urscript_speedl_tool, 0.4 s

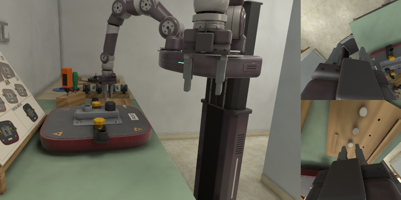R -240 293 1291, 0 100 0, 75 0 66, 28. L 121 82 493, 0 100 -1, -93 0 37, 58. Base. Camera 1156, 1 23 97, 100 -4 0

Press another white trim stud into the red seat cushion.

speedl(in_tool([0.001, 0.000, 0.008, 0.00, 0.00, 0.00]), a=5) # right
rq_move(178) # right
speedl(in_tool([0.001, 0.000, 0.001, 0.00, 0.00, 0.00]), a=5) # left
rq_move(98) # left
set_base([0.000, 0.000, 0.000])
